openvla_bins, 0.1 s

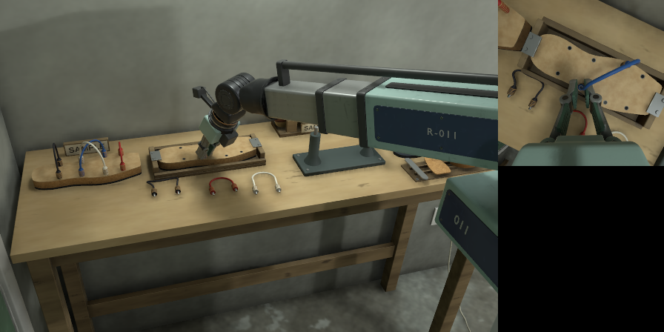R -106 -37 1219, -36 50 79, 73 -38 57, 11. Camera 713, 2 -82 -57

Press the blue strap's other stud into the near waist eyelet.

128 127 127 128 128 128 0
